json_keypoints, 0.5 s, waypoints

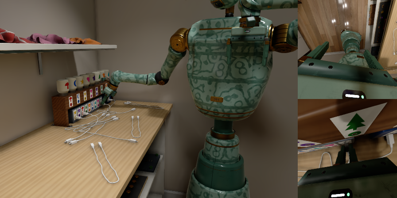R 110 -780 40, 17 -48 -86, -94 -34 0, 12. L 295 141 359, 0 0 -100, 0 -100 0, 110. Base. Camera 1195 317 412, -81 -54 -22, -56 83 0
{"right": {"points": [89.4, -721.9, 143.4, 125.0, -774.6, 40.4, 95.3, -785.3, 40.5]}, "left": {"points": [294.8, 140.7, 478.6, 294.8, 75.7, 358.5, 294.6, 205.7, 358.6]}, "base": [0.0, 0.0, 0.000]}

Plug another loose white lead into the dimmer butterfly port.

{"right": {"points": [87.7, -717.4, 150.1, 127.4, -768.4, 47.0, 89.2, -782.2, 47.1]}, "left": {"points": [294.7, 140.8, 478.5, 294.8, 75.8, 358.5, 294.5, 205.8, 358.6]}, "base": [0.0, 0.2, 0.000]}
